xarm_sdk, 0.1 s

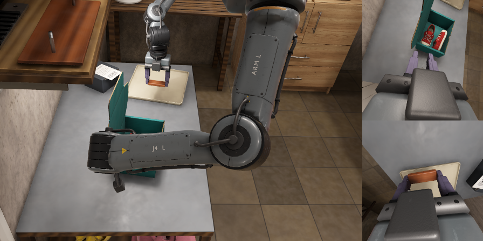R 216 -283 130, 0 0 -100, 97 -23 0, 69. L 369 187 213, -1 -72 -70, -100 0 2, 26. Base. Camera 314 908 964, -13 -74 -66, -99 11 8
right.set_servo_cartesian([216.2, -282.6, 129.9, -179.8, 0.1, 76.7])
right.set_gripper_position(626)
left.set_servo_cartesian([368.9, 186.5, 212.6, 178.2, -45.8, -88.6])
left.set_gripper_position(232)
base.move(0.0, 0.0, 0.0)

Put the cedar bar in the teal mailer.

right.set_servo_cartesian([229.1, -214.3, 130.9, -179.8, 0.2, 77.2])
right.set_gripper_position(572)
left.set_servo_cartesian([368.7, 186.6, 212.6, 178.2, -45.8, -88.5])
base.move(-0.1, 0.0, 0.0)
